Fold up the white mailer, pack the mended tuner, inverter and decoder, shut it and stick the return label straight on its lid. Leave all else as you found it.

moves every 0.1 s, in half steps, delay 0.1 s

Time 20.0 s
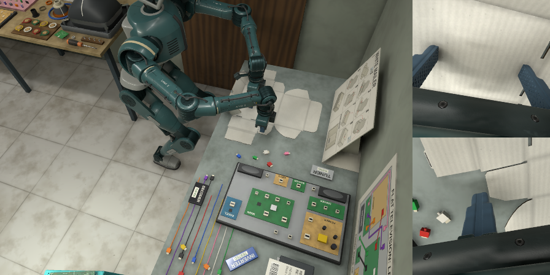C555 R546782456500600500536500593000e472724446 L542791511501600500536500593110e531726585

R501504498
hold
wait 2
R503528500
R504552498e505516506
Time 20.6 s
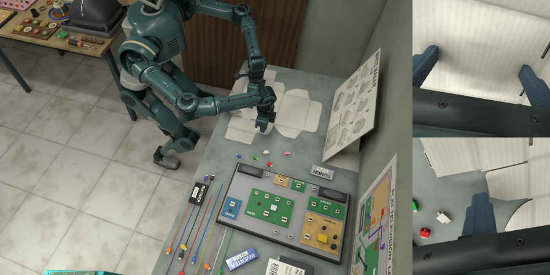C555 R546784455500600500536500593000e472725446 L542791511501600500536500593110e531726585

R505554496
R504538498
R505522504
R506508509500498500500
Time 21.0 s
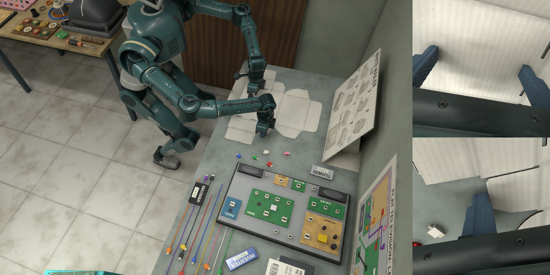C555 R547791455500600500536501593000e473728447 L542791511501600500536500593110e531726585

hold
R504502508 L498520503
R504498505
R504492508503498500500
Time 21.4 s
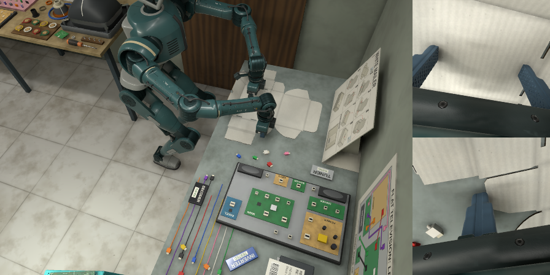C555 R547791456500600499536501593000e473728447 L542791511501600500536500593110e531726585

R506482509504498498500
R506474512508500496500
R508466519514500495500
R511462528516498495500
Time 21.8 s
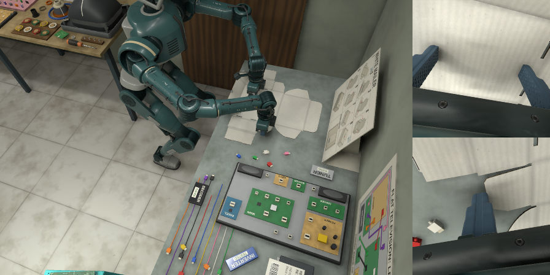C555 R547786457501600503536497593000e472726446 L542791511501600500536500593110e532726585

R516464542518498493500
R520474553520498493500
R523488562520498493500
R523502562519498494500
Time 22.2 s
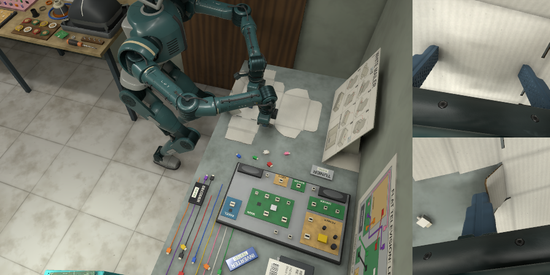C555 R551780466506599516535483592000e473726447 L542791511501600500536500593110e531726585

R520506553518500493500e508508509
R518512546518500493500
R516520539518500493500
R515528536519500494500
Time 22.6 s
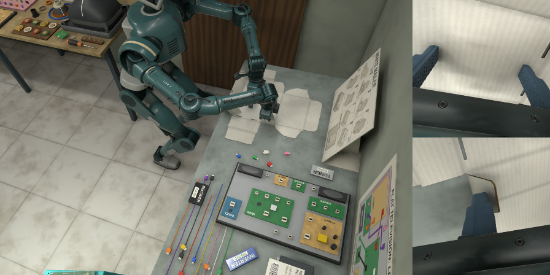C555 R555783477511595529533468589000e475729449 L542791512501600500536500593110e531726585

R517530538514500495500
R516528539510500497500
R513524532
R509520522
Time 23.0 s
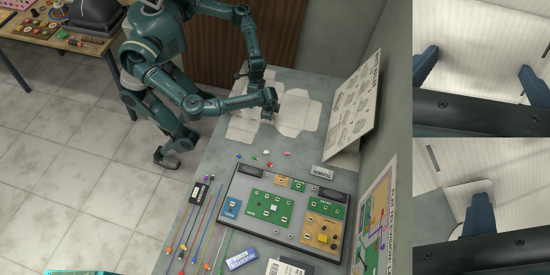C555 R558788484513593535533463587000e476733452 L542791511501600500536500593110e531726585

R506514512
R501500498
R492470474493500502500
R480436447486500505500
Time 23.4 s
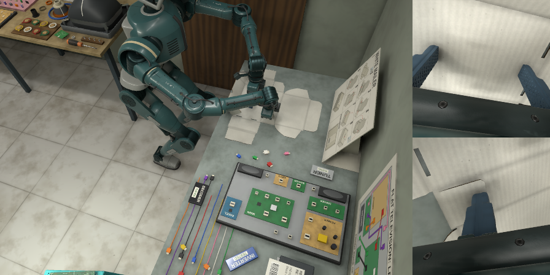C555 R557786483512594533533465588000e477732452 L542791512501600500536500593110e531726585

R467426430482500507500e475448464
R455438423482500507500e468454459
R443458422481500508500e454466455
R432478421481500508500e449480454
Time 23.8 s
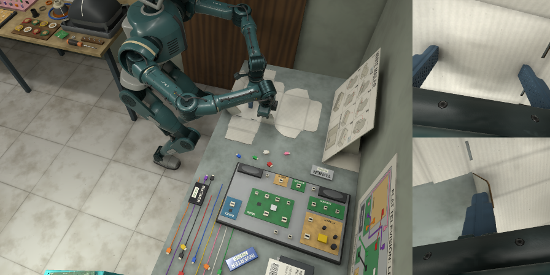C555 R548772468508598520534478591000e469723443 L542791511501600500536500593110e531726585

R424502428482500507500e442490454
R418520436482500507500e434496455
R415534443484500508500
R416540449484500508500
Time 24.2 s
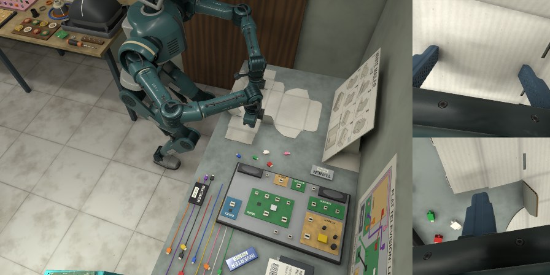C555 R530775454504600507535492593000e455722434 L542791511501600500536500593110e532726585

R425542456487500508500
R438536466491500506500
R463522480
hold
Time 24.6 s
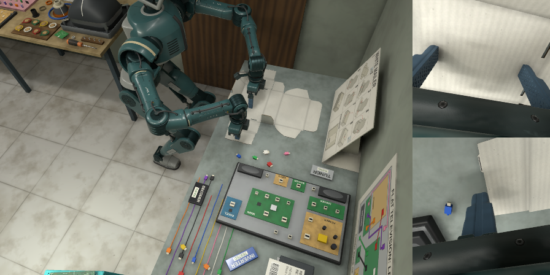C555 R517782447500600500535500594000e444724429 L542791511501600500536500593110e532726585

hold
hold
R501500498
hold
R501500498
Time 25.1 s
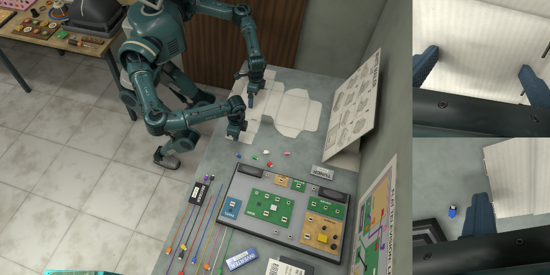C555 R517782446500600500535500594000e444724429 L542791511501600500536500593110e532726585

R501500498
hold
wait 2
R503528500
R504552501
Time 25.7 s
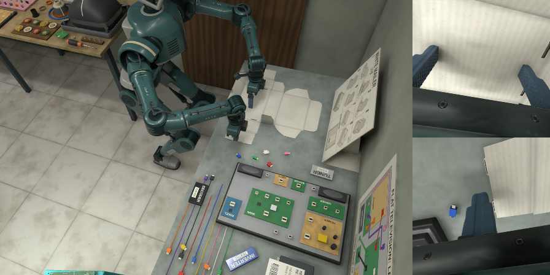C555 R517783446500600500535500594000e444724429 L542791511501600500536500593110e531726585

R506556502500498500500
R506540502
R505522506
R504508508
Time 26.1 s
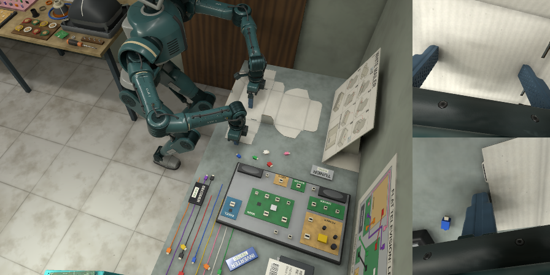C555 R518791447500600500535500594000e445727430 L542791511501600500536500593110e531726585

R506502509
R504498508
R502488504
R502476504
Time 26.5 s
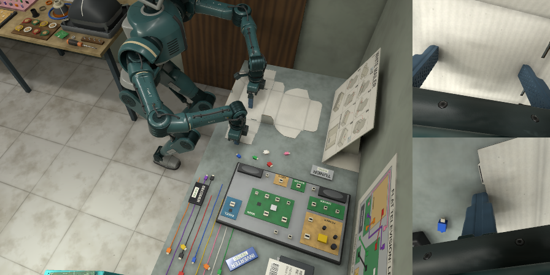C555 R518791448500600499535501594000e446727430 L542791511501600500536500593110e532726585

R504466508e501482498
R506460512503500500500e501480498
R507466518516500495500e491490496
R510476523530498490500e482502494
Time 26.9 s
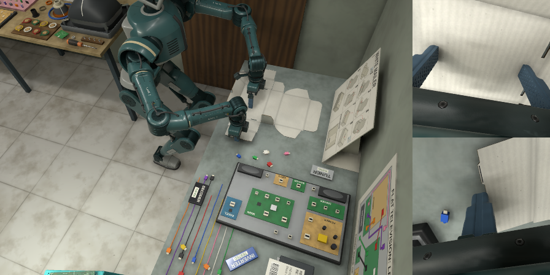C555 R519784449500600501535499594000e445724430 L542791511501600500536500593110e531726585

R512478531537498488500e478504493
R514478538538500486500e484506495
R514482541538500486500e485510496
R514488535537498488540e482512497
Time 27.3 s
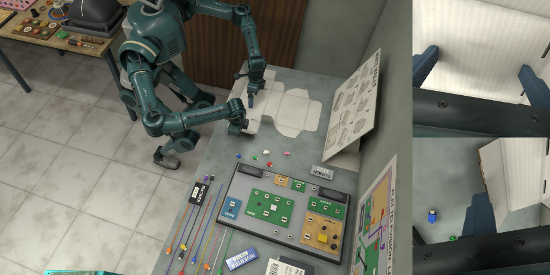C555 R521778455511595528533469589000e441725428 L542791511501600500536500593110e531726585

R503486510537498488540
R492486481537500488540
R489514464538500486533
R491548468537500488490
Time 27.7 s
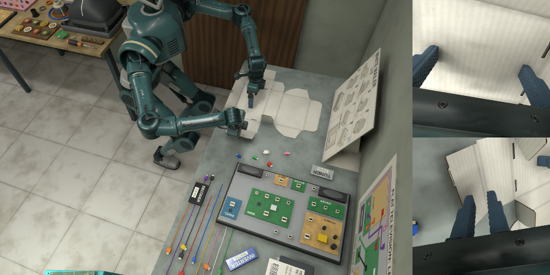C555 R520775454518585550529447580026e435728427 L542791511501600500536500593110e531726585

R499554492526500492500
R508538519514500495500
R519512547
R524488561
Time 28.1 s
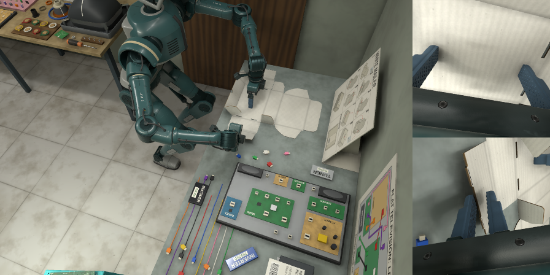C555 R521785455523575563526433570012e435734428 L542791511501600500536500593110e531726585

R518466549490502503500
R512458534482500507500e517470498
R512452531476500509500
R516450539472500511500
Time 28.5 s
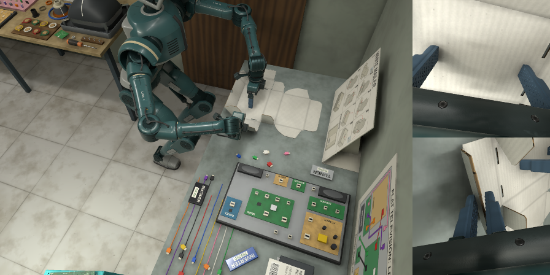C555 R524777464521581555528441576012e439729428 L542791512501600500537500593109e532726585

R518456549469500512500
R521466556466500512500
R523480560466498512500
R520490553468498513540
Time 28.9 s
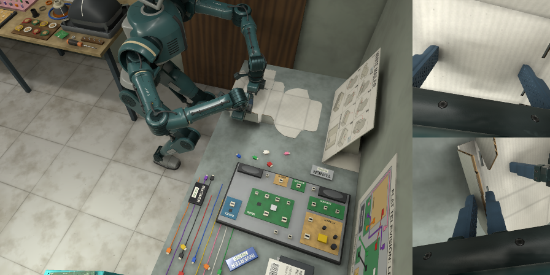C555 R528768474513593534533464587013e452722432 L542791512501600500537500593109e531726585

R509490524477500510540
R497484490488500506540
R491474468493500502540
R492470471490500503540
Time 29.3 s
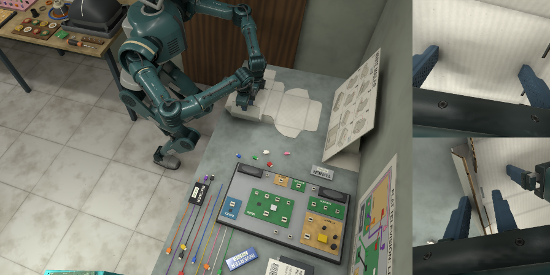C555 R529764477507598519534480592039e457718434 L542791512501600500537500593109e531726585

R500462490484500505540
R506458509478500509540e536462522
R506472512485500506540
R503490502495500504540
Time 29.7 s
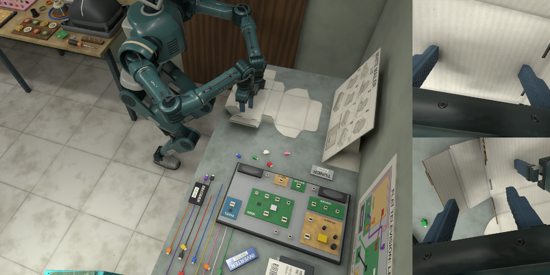C555 R528756476503600507535492593074e462712437 L542791512501600500537500593109e531726585

hold
R503502500
hold
hold
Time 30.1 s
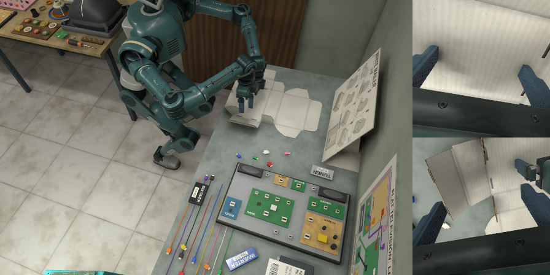C555 R528755476502600506535493594110e462712438 L542791512501600500537500593109e531726585

hold
R502504501
hold
hold
hold
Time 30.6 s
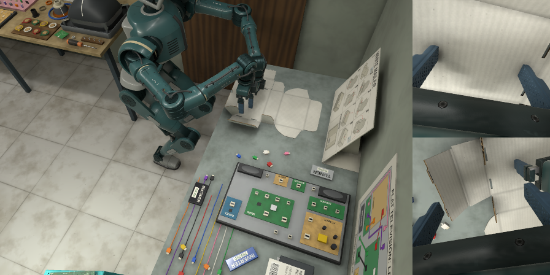C555 R529756476502600507535493594110e462712438 L542791512501600500537500593109e531726585

R506502512 L504486528500500500460
R512502527 L507454553496500502460
R519502547497500500500 L499436572490500503460
R521506561496500499500 L477442578490500503460
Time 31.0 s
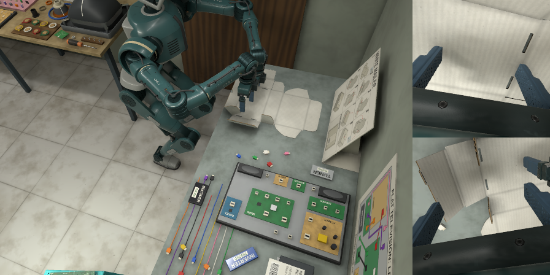C555 R531756482502600506535494594110e466712440 L542783521499600497536503593091e535722597

R528516576494500501500 L460460583492500504460e510480600
R531528586e557502553 L450472583492500504460e501486601
R527554578496500502500 L443480585491498506460e494490601
R519580554496500502500 L443484582491498506460e487496600
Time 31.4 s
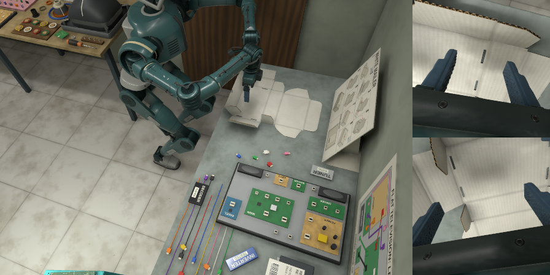C555 R537762498501600503535497594110e478714451 L532777538497599490536511593055e536719620

R510598530497500500500 L449508574492500504460
R505600516496500499500 L457536563492500504460
R501590508494500501500 L478568539491498506463
R502574504 L498584513491498506500
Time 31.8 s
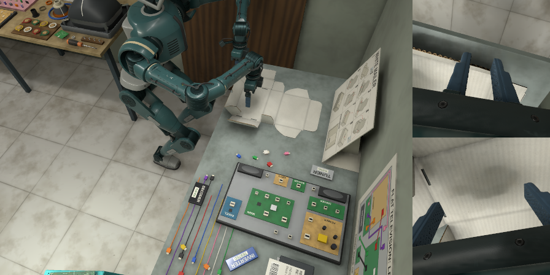C555 R538783503500600499535501594110e481723455 L524783551494598483534518592019e531724636

R502554501 L503560502
R500538500 L506518499
R498528499e502508504 L522486494
R500526500e502506504 L540468487
